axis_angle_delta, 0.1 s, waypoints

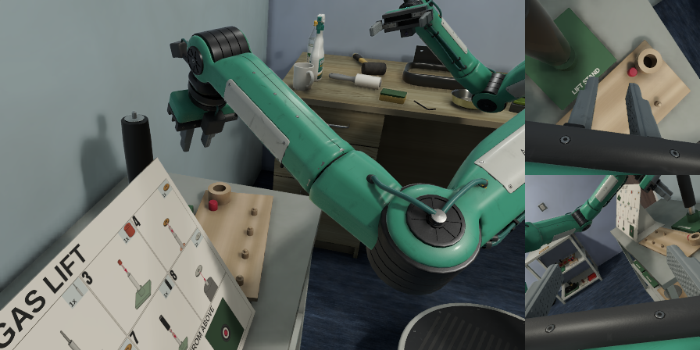R 518 -52 348, -17 98 -7, 94 14 -31, 110. L 625 534 204, 45 -16 -88, -34 -94 0, 30. Camera 99 1016 549, 53 -69 -50, -78 -63 4

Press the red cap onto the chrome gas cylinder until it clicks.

right position: 0.0 0.0 0.0; rotation: 0.75 -0.66 -0.02 0.1
left position: 0.5 -1.9 -4.3; rotation: 0.00 0.01 -1.00 13.1; gripper: 3.1
